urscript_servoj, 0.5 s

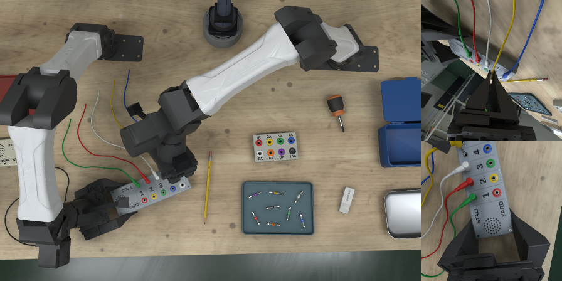R joints -3 45 78 71 62 61, 441 -205 19, -18 48 -86, 92 38 2, 65. L joints 59 37 70 51 117 88, 365 -125 72, 56 -4 -83, -46 82 -35, 6. Camera 453 -12 1000, -16 -1 -99, -5 100 0
servoj([-0.0507, 0.7775, 1.3547, 1.2460, 1.0774, 1.0623]) # right
rq_move(33) # right
servoj([1.0222, 0.6526, 1.2140, 0.8964, 2.0441, 1.5319]) # left
rq_move(236) # left

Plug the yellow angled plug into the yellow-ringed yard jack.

rq_move(67) # right
servoj([1.0216, 0.6516, 1.1850, 0.9376, 2.0370, 1.5259]) # left
rq_move(255) # left
